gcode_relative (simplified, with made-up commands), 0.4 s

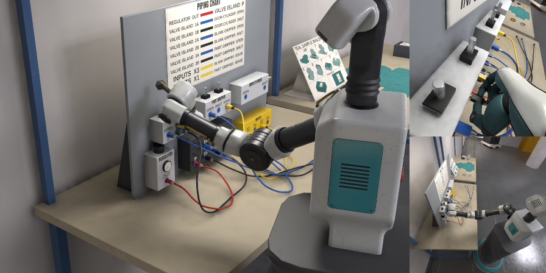R 571 -533 206, 33 -5 -94, -31 -95 -5, 1, tips 17 36 105, 18 58 107, 7 46 62, -10 44 55, -22 42 50. Base. Camera -36 1102 963, 28 -87 -40, -95 -31 -1

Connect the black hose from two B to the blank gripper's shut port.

G91 G1 X6.1 Y0.5 Z0.8 A0.1 B-0.3 C-1.3 S0.0
M100 (base) -0.1 -0.1 0.0
